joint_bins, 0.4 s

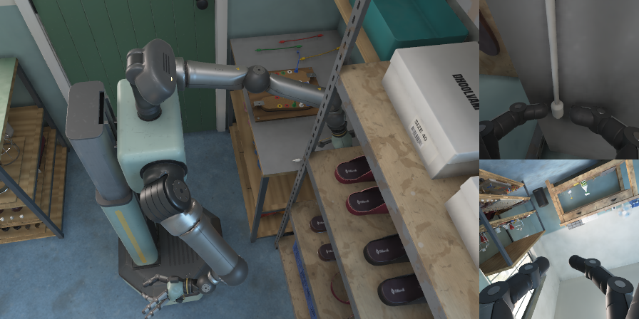R joints 36 28 -137 67 -69 42 -127, -78 -311 566, -99 9 -7, -11 -95 30, 22, tips 0 -21 145, 23 103 129, 0 19 147, -23 103 129. L joints 82 2 -90 31 -57 -4 21, 793 49 784, 38 -19 -90, 13 98 -15, 21, tips 0 20 127, 23 -102 129, 0 -19 131, -23 -103 129. Torso joints 640. Base. Camera 151 -725 2089, 13 53 -84, 98 -17 4

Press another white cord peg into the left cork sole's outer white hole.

128 128 128 128 128 128 128 45 128 128 128 128 128 128 128 128 128 128 128 128 130 130 129 132 126 127 130 45 128 128 128 128 128 128 128 128 128 128 128 128 128 128 128 128
